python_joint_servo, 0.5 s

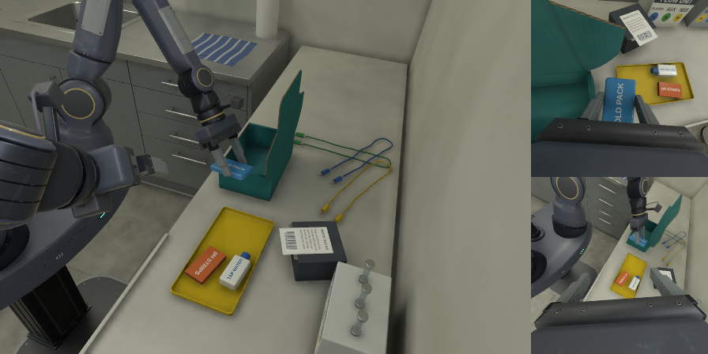R joints -19 15 -13 93 30 83 54, 400 -73 365, -18 71 -68, 83 48 28, 110. L joints 32 12 11 131 46 7 99, 421 274 142, 54 -21 -81, -20 -97 11, 56. Torso joints 587. Base. Camera 714 -367 720, -23 72 -66, 93 36 6
right.servo_j([-0.333, 0.258, -0.233, 1.618, 0.529, 1.446, 0.949])
right.gripper.move(0.110)
left.servo_j([0.561, 0.203, 0.197, 2.290, 0.802, 0.116, 1.720])
left.gripper.move(0.056)
torso.move(0.587)
base.move(0.000, 0.000, 0.000)

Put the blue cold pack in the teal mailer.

left.servo_j([0.530, 0.259, -0.120, 2.030, 0.517, 0.367, 1.820])
left.gripper.move(0.053)
